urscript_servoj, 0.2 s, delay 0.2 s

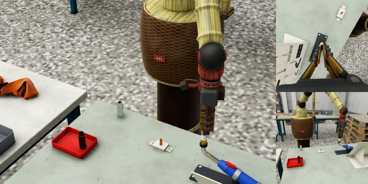R joints -37 45 17 70 0 47 -79, 598 437 221, 0 0 -100, -90 -44 0, 8. Torso joints 455. Base. Camera 1687 933 1209, -67 -47 -58, -56 83 -3
servoj([-0.6526, 0.7808, 0.3045, 1.2280, 0.0048, 0.8195, -1.3790])
rq_move(240)
set_torso([0.455])
set_base([0.000, 0.000, 0.0000])

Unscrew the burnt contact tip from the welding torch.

servoj([-0.6491, 0.7664, 0.3176, 1.2374, 0.0056, 0.8166, -2.3979])
rq_move(255)
set_base([0.000, 0.000, -0.0001])
